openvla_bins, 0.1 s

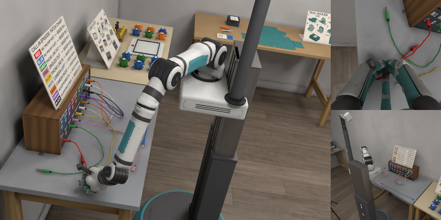R -332 302 1534, -62 26 74, 76 -5 65, 7, tips 0 -12 147, 12 -4 147, 7 9 147, -6 9 146, -12 -4 147. Camera 1169, 13 -83 -55

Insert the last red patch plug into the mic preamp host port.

134 126 129 128 125 126 0 128 128 128 128 128 128 128 128 128 128 128 128 128 128 128
